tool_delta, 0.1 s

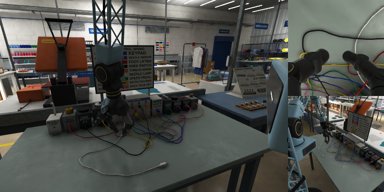R -113 337 559, 5 99 16, -88 -3 47, 23, tips 0 -24 176, 30 125 157, 0 22 178, -30 125 157. Camera 451, 0 30 95, 100 1 0

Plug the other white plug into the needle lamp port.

R499433499505500525501t500500500i500499500m500500500r500500500
